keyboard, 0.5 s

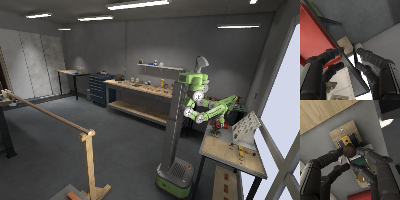R 798 702 1281, 0 100 0, -59 0 81, 22, tips 19 -19 146, 18 19 146, -18 8 143, -18 -8 143. L 1081 669 1581, 0 100 0, 89 0 46, 26, tips 18 21 146, 18 -21 147, -18 -21 147, -18 21 147. Base. Camera 766, 3 32 95, 100 -8 0

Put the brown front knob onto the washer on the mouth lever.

R> d3 s13 e45 x15 thumb 0 -1 1 index 0 1 1 L> x1
